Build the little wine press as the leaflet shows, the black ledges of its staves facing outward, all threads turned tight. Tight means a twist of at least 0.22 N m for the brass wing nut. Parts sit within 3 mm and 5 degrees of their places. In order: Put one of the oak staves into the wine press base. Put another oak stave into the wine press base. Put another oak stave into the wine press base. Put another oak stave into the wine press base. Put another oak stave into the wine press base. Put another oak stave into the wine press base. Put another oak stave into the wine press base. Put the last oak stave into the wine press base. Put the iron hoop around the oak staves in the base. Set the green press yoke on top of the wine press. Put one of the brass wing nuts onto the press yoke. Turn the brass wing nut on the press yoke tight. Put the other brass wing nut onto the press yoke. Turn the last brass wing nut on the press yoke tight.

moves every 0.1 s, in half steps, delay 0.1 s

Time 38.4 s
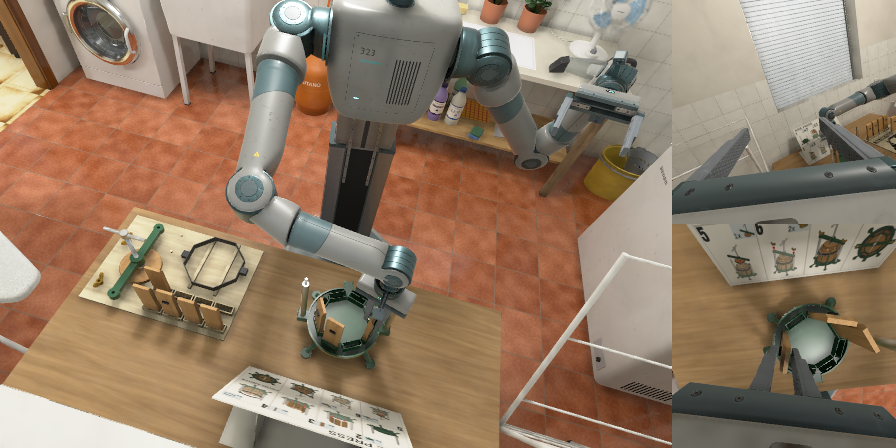C553 R550749360500600500414500550026e473674395 L650637417446507416418516555128e679714495

R488424501496490501500
R472410503492478503500
R446406505489466505500
R416416507488460507508
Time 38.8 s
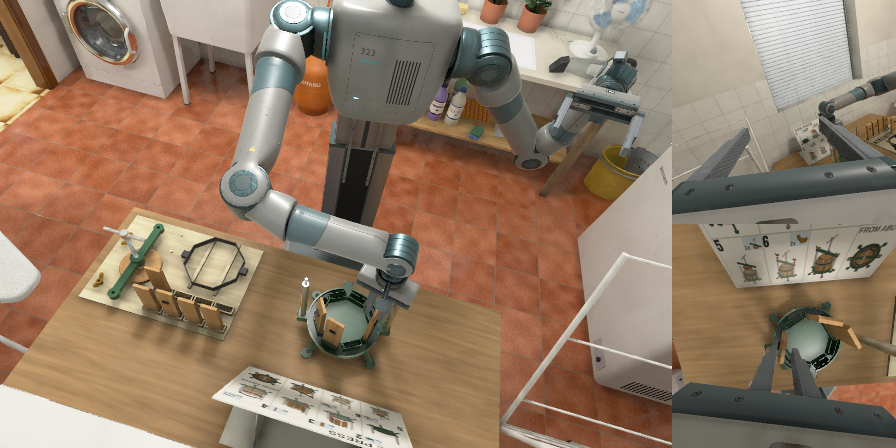C553 R549738360499600498411500545026e470668393 L650637417446507416418516555128e679714495

R394434508485458506500
R381450510484456505500
R375466510485456503500
R374476511485456503500
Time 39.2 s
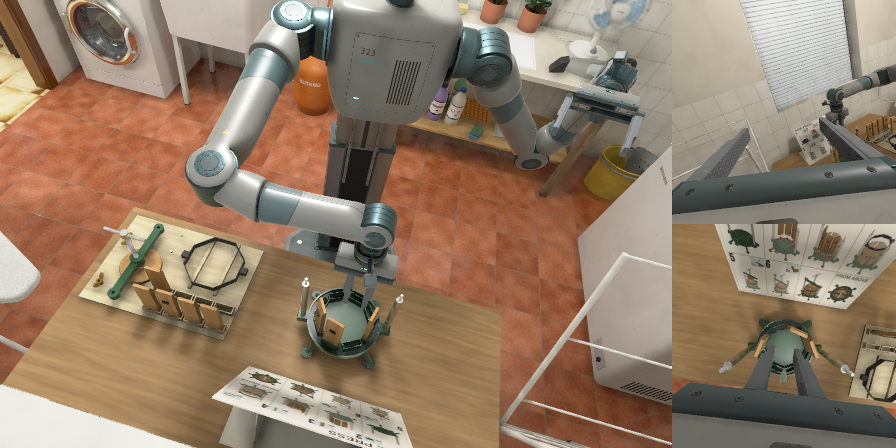C553 R532725361498599488402500521034e452659395 L650637417446507416418516555128e679714495

R374484511484456502500e370474563
R375490512484456502500e368474574
R375494512484458499500
R375498512486458498500
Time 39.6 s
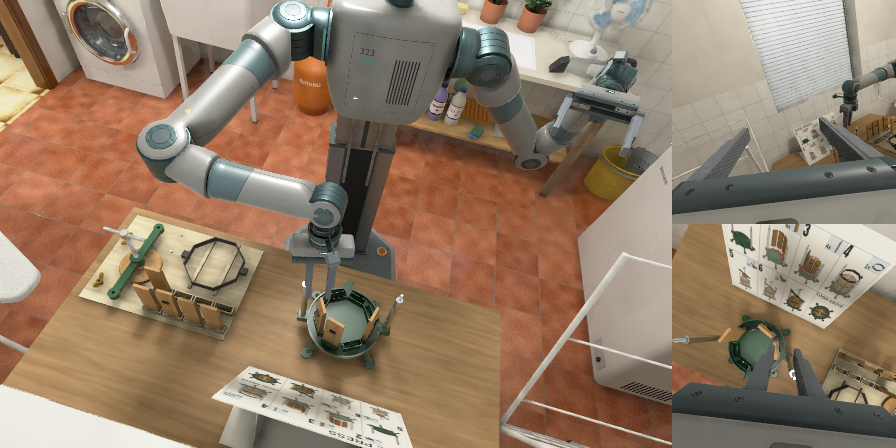C553 R510722362501597477400500493034e429654406 L650637417446507416418516555128e679714495

R375504512485456496500
R375506512484456495500
R375510512484456495500e396484629
R378510513485456493500
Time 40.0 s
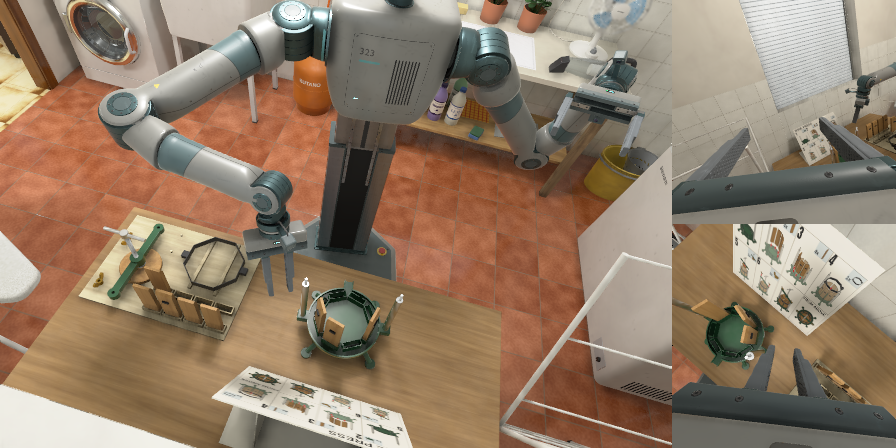C553 R488723364511595470406500467034e406652426 L649637417446507416418516555128e679714495

R379514514485456493500
R379518514486456491500
R381520513486456491500
R382522515487456489500
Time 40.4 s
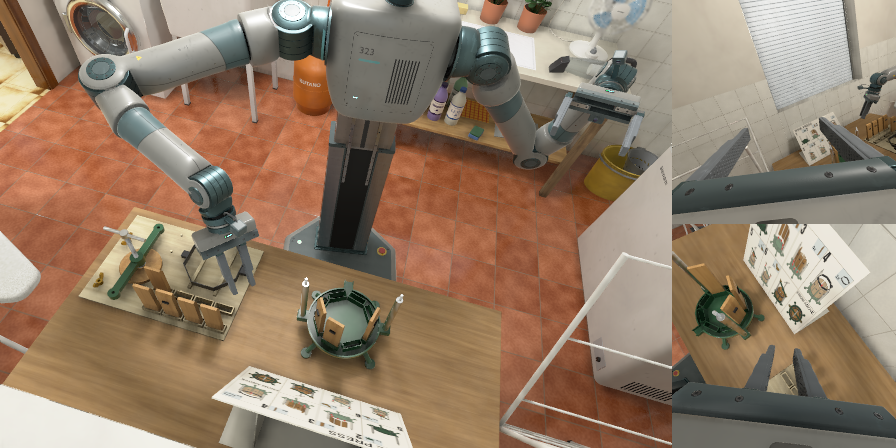C553 R468725366522592466416500445034e391649449 L649637417446507416418516555128e678714495

R386522514487458489500
R392524515489458488500
R395528515489460488500
R397532516489460488500
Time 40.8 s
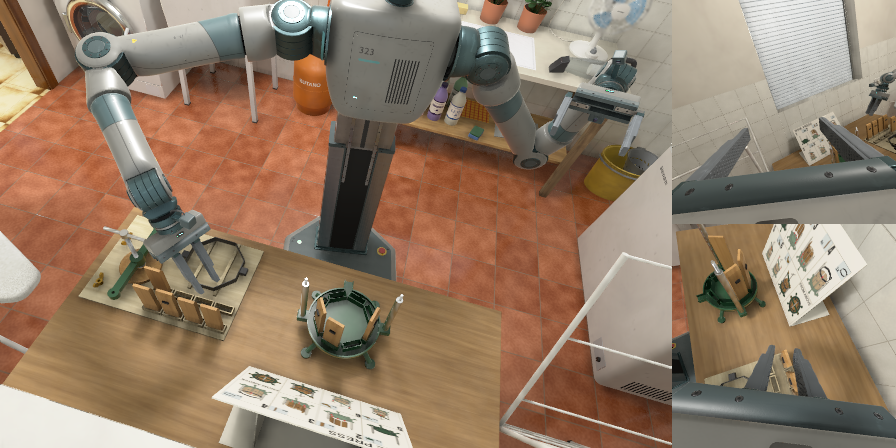C553 R445730369539586468436501423034e385647465 L649637417446507416418516555128e678714495

R399540517491458487500
R399548517492456486500
R413556517492458486500
R435560513493464488500
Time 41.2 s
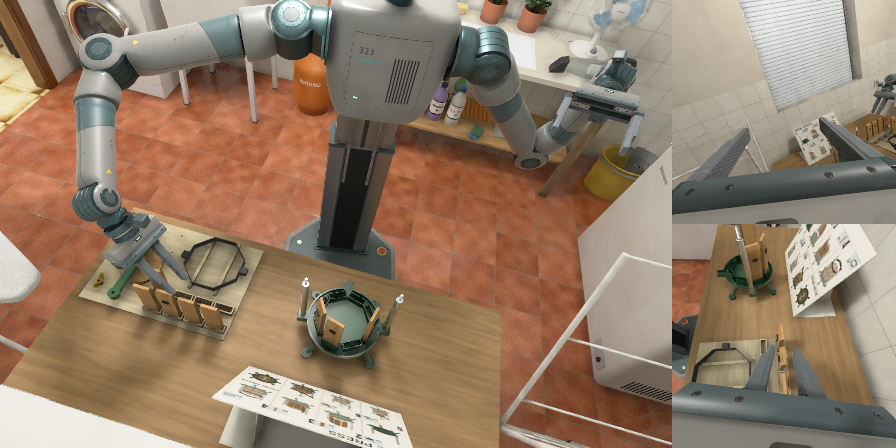C553 R426737371554581476457501410034e385651467 L649637417446507416418516555128e678714495

R463546510494476492500
R485526506
R497506502498496501500
hold
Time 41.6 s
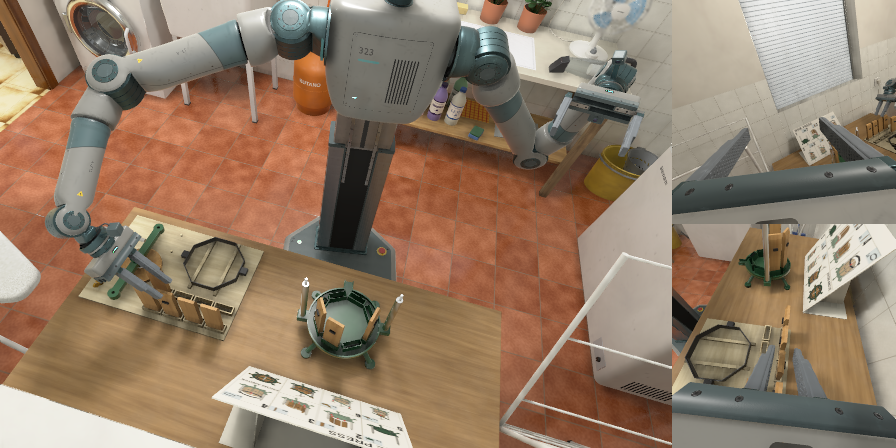C553 R417746373562576483473500404034e388659461 L649637417446507416418516555128e678714495

R502498503
hold
hold
R500524500
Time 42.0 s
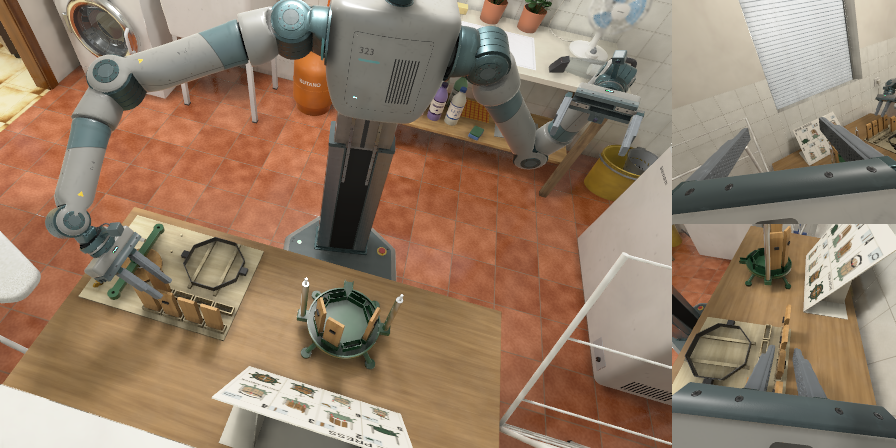C553 R417746373562577483474500404034e389659461 L649637417446507416418516555128e678714495

R501548502500498500500
R503562500
R503558500
R501538502
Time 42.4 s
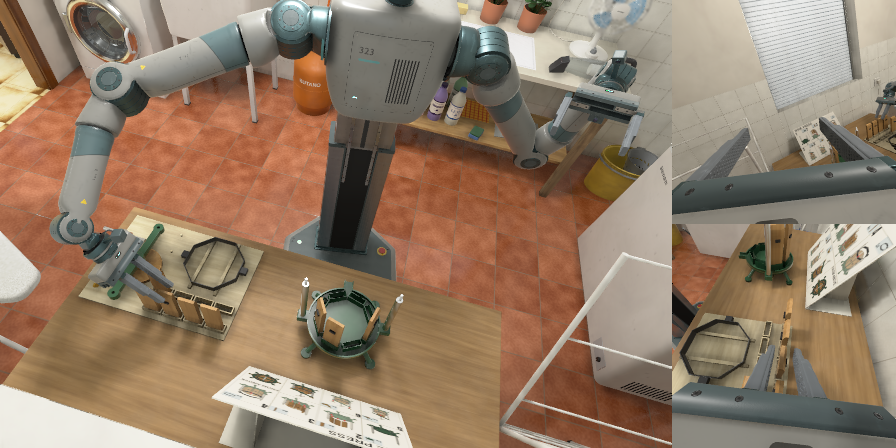C553 R417753373562577484475500403034e390663458 L649637417446507416418516555128e678714495

R500518503
hold
R501498502501500502500
R501498502501500502466
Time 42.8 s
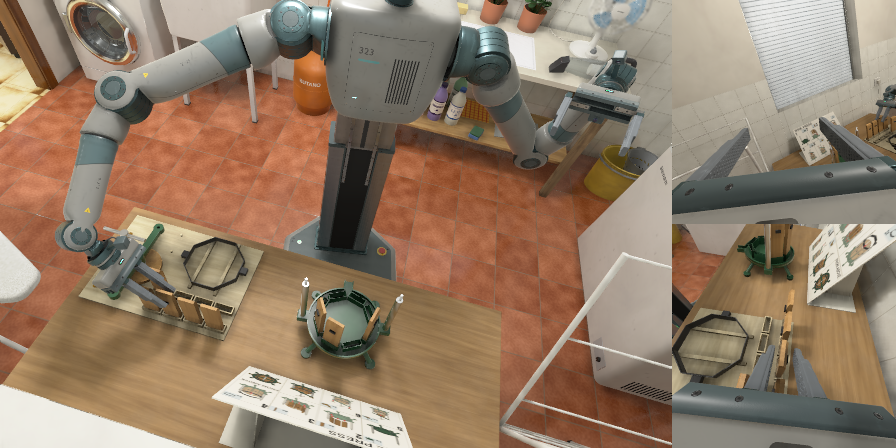C553 R417758373562576484475500403034e392666457 L649637417446507416418516555128e678714495

hold
hold
hold
R501494502
R501474502
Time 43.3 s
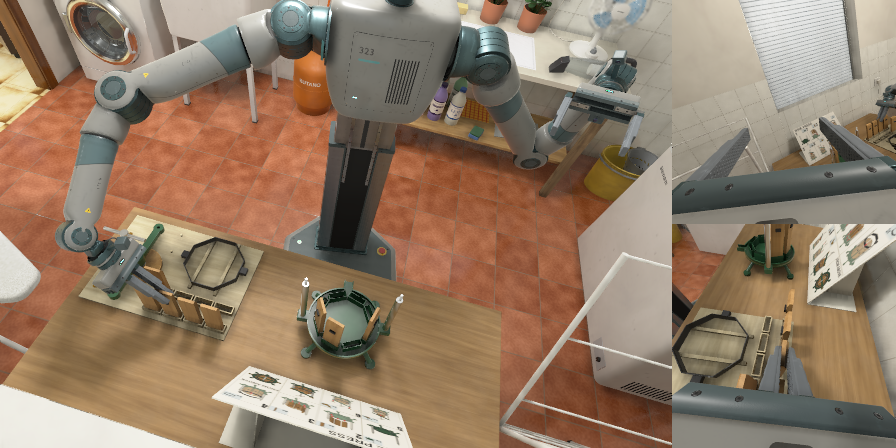C553 R417758373562577484475500403011e392666457 L649637417446507416418516555128e678714495

R501446502
R501412502
R501386502
R502372503
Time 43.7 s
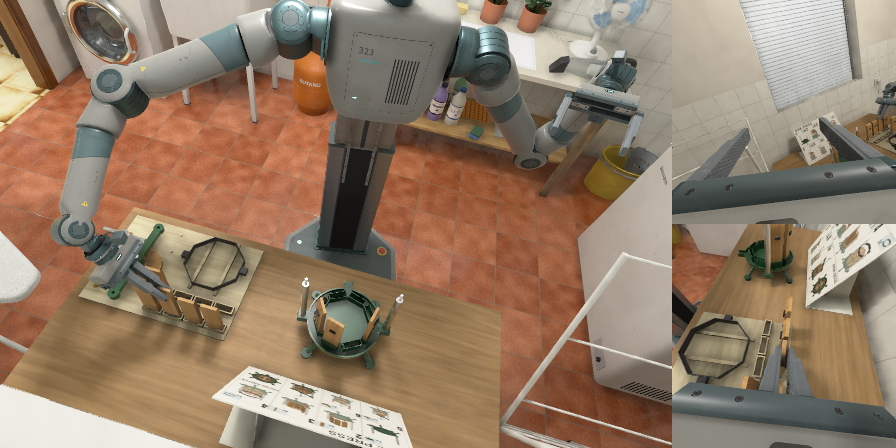C553 R417751373562577484474500403011e390661459 L649637417446507416418516555128e678714495

R504368502
R513372498499496498500
R528376494500492497500
R552386487500488497500
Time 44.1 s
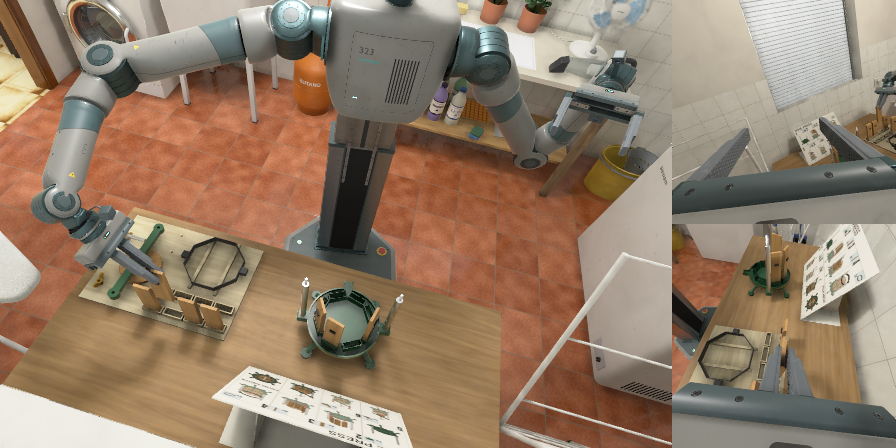C553 R418728373562577484475500403011e386652465 L649637417446507416418516555128e678714495

R572398480500486500500
R590412471500486500500
R601422468500486500500e515484449
R608434468500488500500e519488444
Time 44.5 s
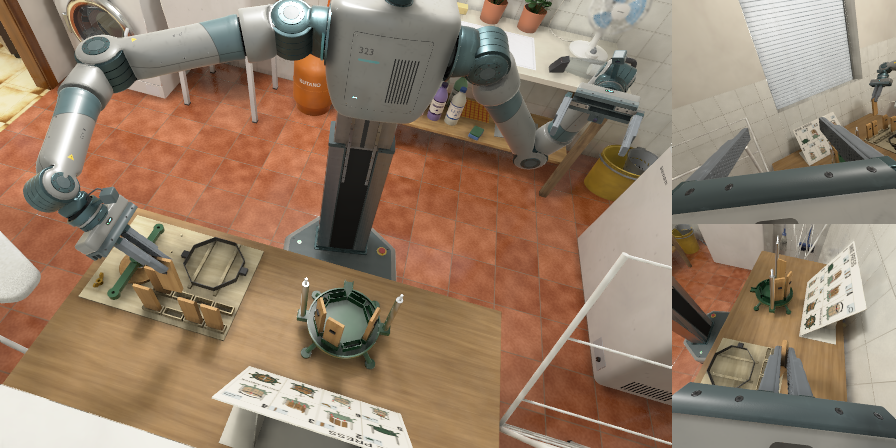C553 R429710369563577489482500402011e386647461 L649637417446507416418516555128e678714495

R612442467499488498500e522488439
R615450468499488498500
R617454466499488498500
R620460467500488500500
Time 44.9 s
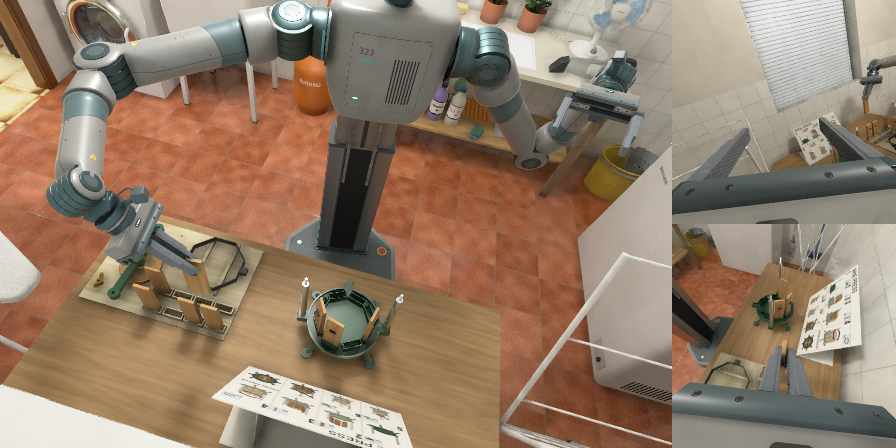C553 R448699363564577494490500400011e390645450 L649637417446507416418516555128e679714495

R621464468500488500500
R622470470499488498500
R622474470499488498500
R622480470499488498500
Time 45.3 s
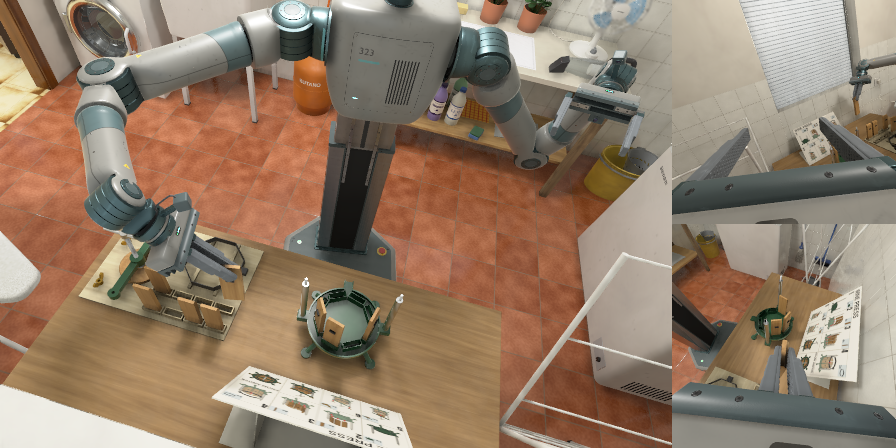C553 R470693356564577499498501400011e397645437 L649637417446507416418516555128e679714495

R625484470500488500500e566496414
R624490473500488500500e570494416
R625494475500488500500
R625500478499488498500
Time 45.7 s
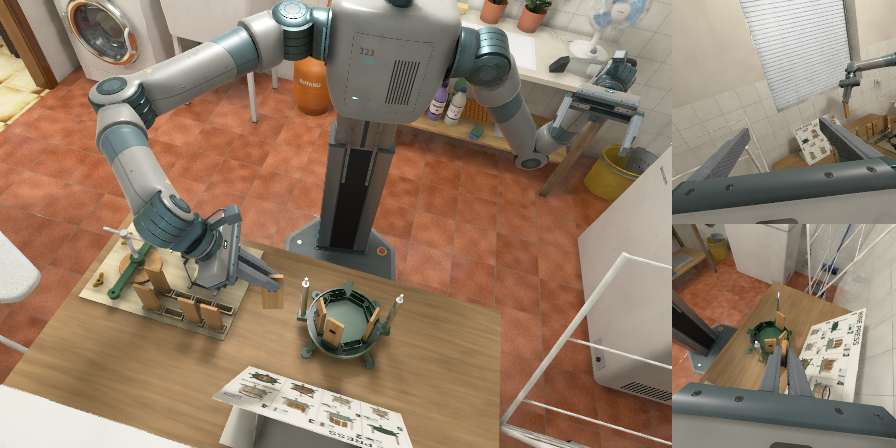C553 R492690351564577504506501400011e408645422 L649637417446507416418516555128e679714495

R626506482499488498500
R624514486499488498500
R623524492499488498500
R619538500498488501500
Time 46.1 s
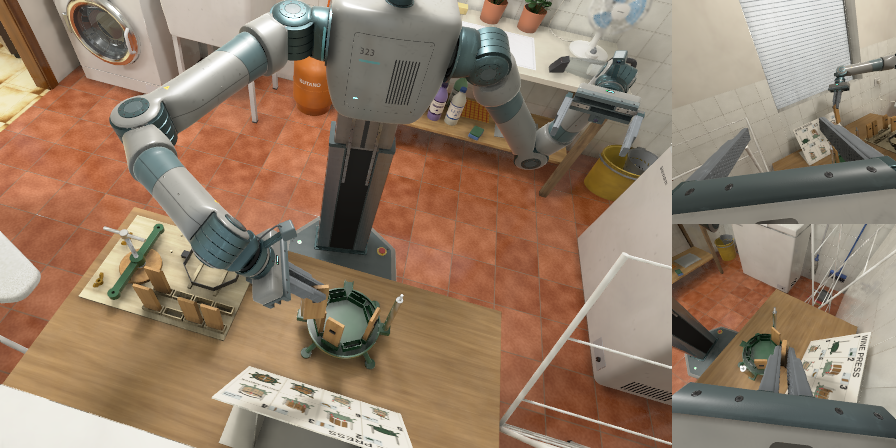C553 R515691346564577509514501401011e422646409 L649637417446507416418516555128e679714495

R610552508498488501500e577526456
R595568525499488498500e560536471
R573586536499488498500e544548485
R543604535e528558497
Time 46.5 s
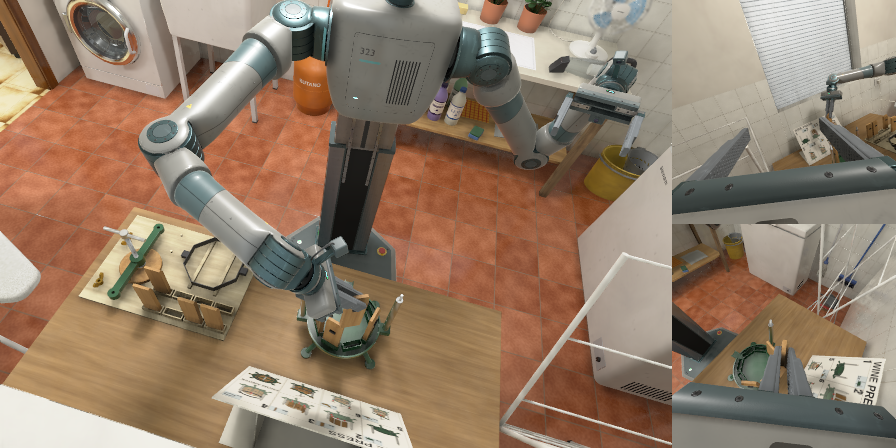C553 R536700347562577514522501402011e436651401 L650637417446507416418516555128e679714495

R520614527500494500500
R503622515
R499622508
R498608504
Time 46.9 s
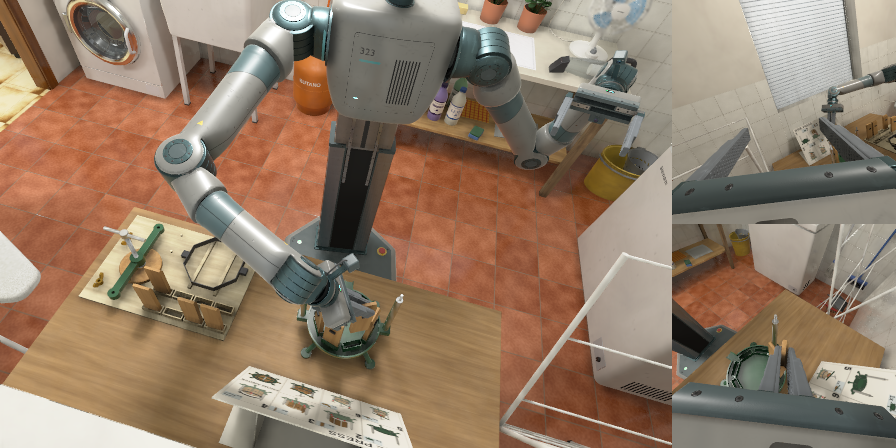C553 R542720352562577517526501403011e440662401 L649637417446507416418516555128e679714495

R497586502
R497552502
hold
hold
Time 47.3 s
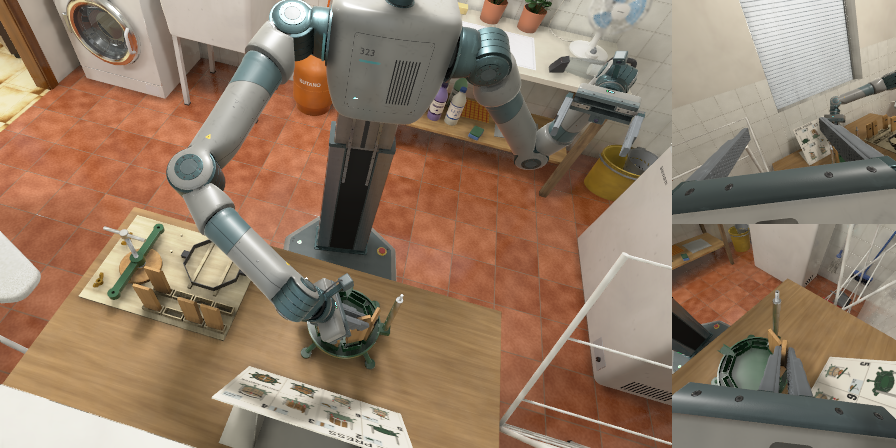C553 R542737352562577517526501403011e443671403 L650637417446507416418516555128e679714495

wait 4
R497496502
hold
hold
hold
R498508501499502498500
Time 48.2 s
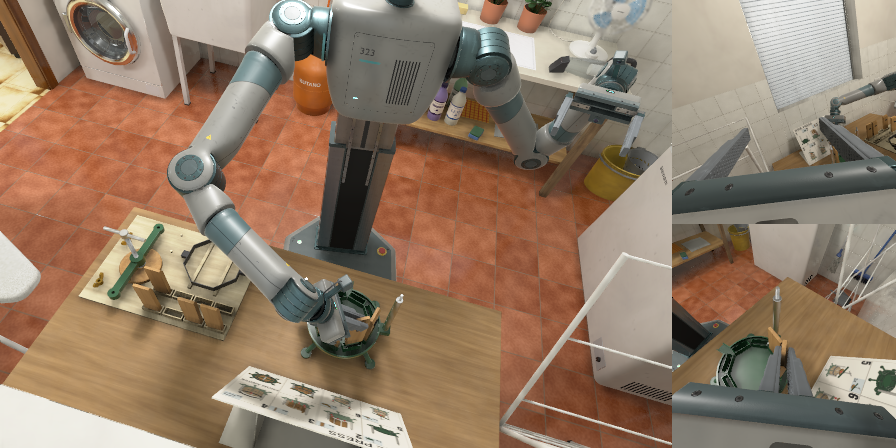C553 R541738352562577517526501403011e443671403 L650637417446507416418516555128e679714495

R498520501
R497532502
R497536502
R498536504
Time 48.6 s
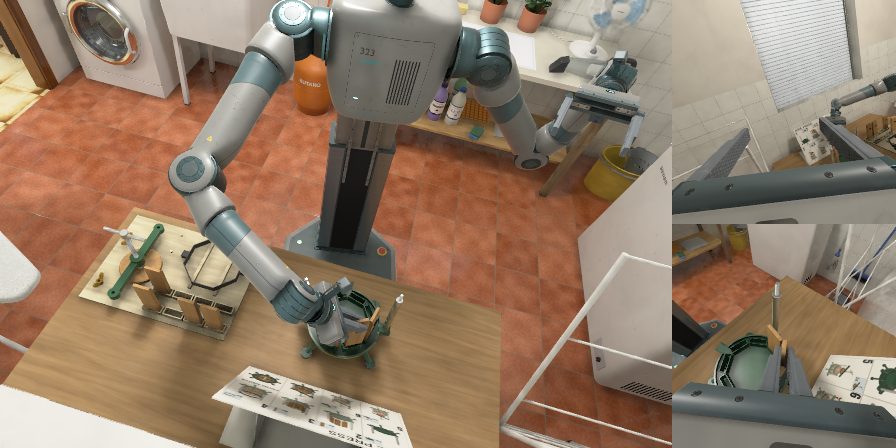C553 R541741352562577516525500403011e443673404 L650637417446507416418516555128e679714495

R500532503
R500522503
R498510501500500500515
hold
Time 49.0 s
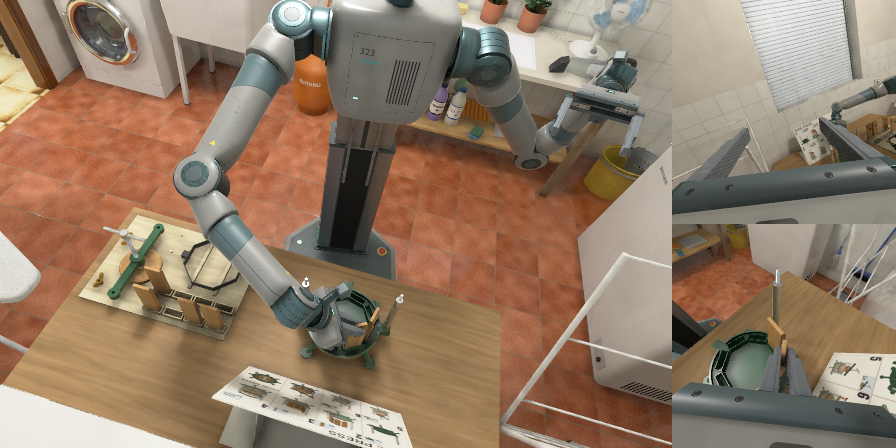C553 R541747352562577516525500403011e445676404 L650637417446507416418516555128e679714495

hold
hold
R498494504
R498474504
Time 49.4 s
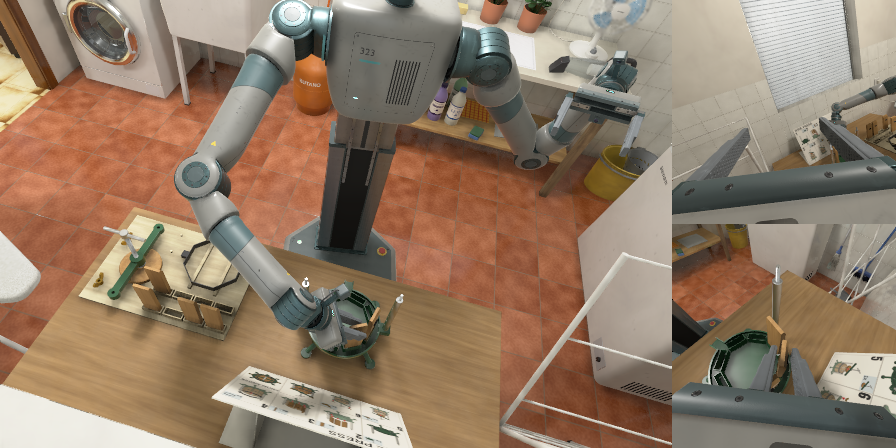C553 R541748352562577516525500403026e445676404 L650637417446507416418516555128e679714495

R494452502
R475430503498504504500
R453424507496506508500
R418432513497510512500e426438517
